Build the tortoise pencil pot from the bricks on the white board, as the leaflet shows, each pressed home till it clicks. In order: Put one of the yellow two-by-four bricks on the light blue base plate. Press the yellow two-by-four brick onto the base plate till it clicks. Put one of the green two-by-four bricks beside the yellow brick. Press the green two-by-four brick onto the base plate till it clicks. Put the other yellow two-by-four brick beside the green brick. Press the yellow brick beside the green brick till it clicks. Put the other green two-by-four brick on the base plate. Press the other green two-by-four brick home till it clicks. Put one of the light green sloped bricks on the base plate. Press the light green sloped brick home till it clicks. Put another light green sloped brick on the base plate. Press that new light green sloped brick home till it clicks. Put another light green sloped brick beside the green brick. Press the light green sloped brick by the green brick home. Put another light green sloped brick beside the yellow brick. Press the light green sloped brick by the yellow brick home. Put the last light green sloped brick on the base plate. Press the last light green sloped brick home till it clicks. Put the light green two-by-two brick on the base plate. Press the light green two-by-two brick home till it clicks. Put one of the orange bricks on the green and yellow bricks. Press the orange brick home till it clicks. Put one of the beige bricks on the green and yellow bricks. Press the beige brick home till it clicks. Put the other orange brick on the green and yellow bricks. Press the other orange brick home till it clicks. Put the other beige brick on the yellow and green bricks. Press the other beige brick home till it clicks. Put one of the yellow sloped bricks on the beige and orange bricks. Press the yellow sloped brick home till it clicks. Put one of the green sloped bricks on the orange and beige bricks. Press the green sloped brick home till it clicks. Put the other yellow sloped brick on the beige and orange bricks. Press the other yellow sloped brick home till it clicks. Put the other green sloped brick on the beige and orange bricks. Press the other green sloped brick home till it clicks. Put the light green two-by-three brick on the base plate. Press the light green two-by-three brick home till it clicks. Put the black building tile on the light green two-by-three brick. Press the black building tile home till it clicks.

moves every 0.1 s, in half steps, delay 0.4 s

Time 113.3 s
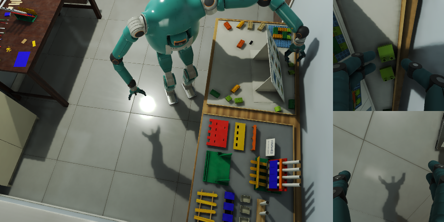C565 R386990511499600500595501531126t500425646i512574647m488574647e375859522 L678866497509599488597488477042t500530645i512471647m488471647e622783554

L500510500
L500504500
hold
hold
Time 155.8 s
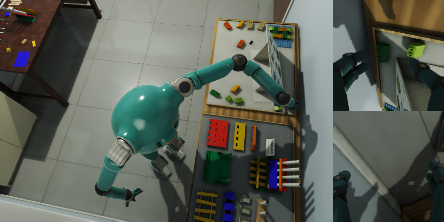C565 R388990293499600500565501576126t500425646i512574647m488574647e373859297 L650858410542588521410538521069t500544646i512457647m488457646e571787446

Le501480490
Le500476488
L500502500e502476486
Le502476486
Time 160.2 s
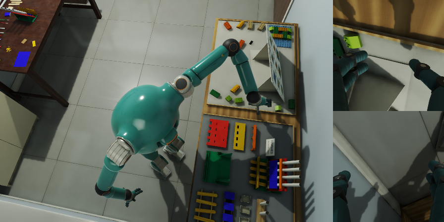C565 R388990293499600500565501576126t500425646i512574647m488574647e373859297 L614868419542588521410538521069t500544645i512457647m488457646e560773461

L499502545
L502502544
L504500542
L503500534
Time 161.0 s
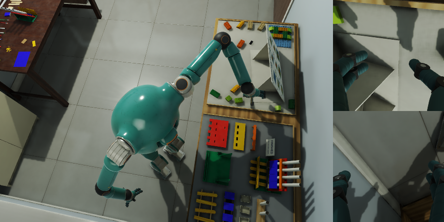C565 R388990293499600500565501576126t500425646i512574647m488574647e373859297 L609868435542588521410538521069t500544645i512457647m488457646e550773473

hold
L501492478501500504500
L501484455501500510500
L512476433502500514500
L527474423501500520500
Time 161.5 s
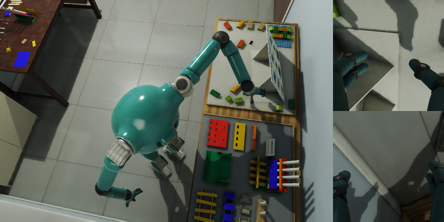C565 R388990293499600500565501576126t500425646i512574647m488574647e373859297 L609868437542588521410538521069t500544645i512457647m488457646e548773475

L543478425502500524500e557492423
L559482433504502526500
L575488448504502524500
L582500466504500524500
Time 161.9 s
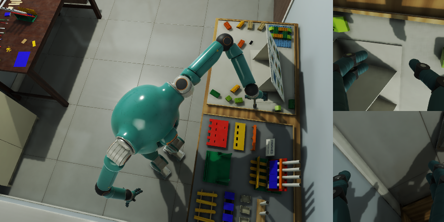C565 R388990293499600500565501576126t500425646i512574647m488574647e373859297 L610864427535591522407531521069t500544645i512457647m488457646e553773470

L584508483503500522500
L579514498503500518500
L560516507501500510500
L540514512501500506500
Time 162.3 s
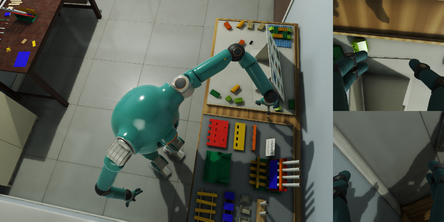C565 R388990293499600500565501576126t500425646i512574647m488574647e373859296 L623861414517595524403512522069t500544645i512457647m488457646e565772451

L522506511
hold
hold
hold
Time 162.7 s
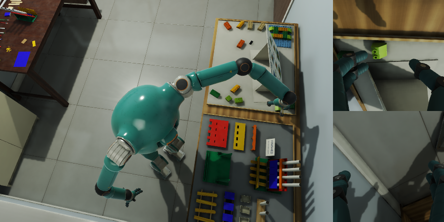C565 R388990293499600500565501576126t500425646i512574647m488574647e373859296 L637865413506596526402500522069t500544645i512457647m488457646e573779434

L498514500500496498500
L496526501500490498500
L498534502500492498500
L500534502
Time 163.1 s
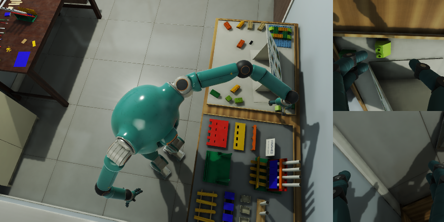C565 R388990293499600500565501576126t500425646i512574647m488574647e373859296 L639865414505597526402499522069t500544645i512457647m488457646e574781431

L500528500
L498518500
L486508502
L472502504500502502500
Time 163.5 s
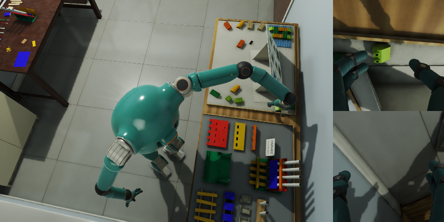C565 R388990293499600500565501576126t500425646i512574647m488574647e373859297 L639871414505597526402501518069t500544645i512457647m488457646e574783431

L463498508501502506500
L461496508501502508500
L461496508502502512500
L461496508502502516500
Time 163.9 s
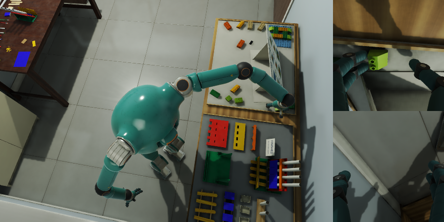C565 R388990293499600500565501576126t500425646i512574647m488574647e373859297 L637874415505597526402500518069t500544645i512457647m488457646e575784431

L461494508503502520500
L461494508503502520500
L461494508505502519500
L461494508505500519500
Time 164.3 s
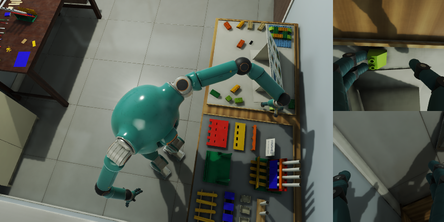C565 R388990293499600500565501576126t500425646i512574647m488574647e373859297 L628873417499596527402493519069t500544645i512457647m488457646e573781436

L463494508503500518500e498492500
L461496510502502514500
L461498508501502510500
L459502510503502506500
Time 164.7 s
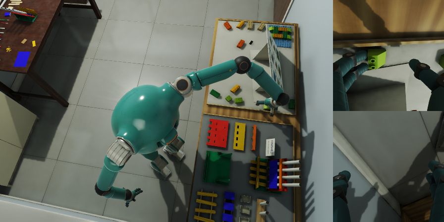C565 R388990293499600500565501576126t500425646i512574647m488574647e373859297 L619872418486594530404479520069t500544645i512457647m488457646e573781438

L459500510
L459500510500504500500
L465500509500512500500
L469500509500522502500
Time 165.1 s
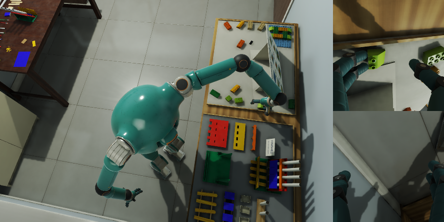C565 R388990293499600500565501576126t500425646i512574647m488574647e373859297 L611871420478592531407470521069t500544645i512457647m488457646e572779439

L475500510500532502500
L478500513500538500500
L480500515500542500500
L482500517500542500500
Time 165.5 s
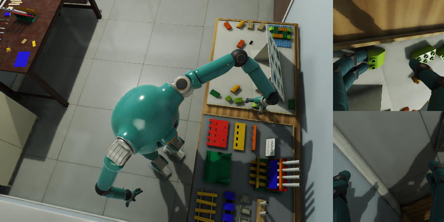C565 R388990293499600500565501576126t500425646i512574647m488574647e373859297 L603871422480592533408470527069t500544645i512457647m488457646e569777446

L484500516500540500500
L486500516500536500500
L490500514502530500500
L492500511502522500500
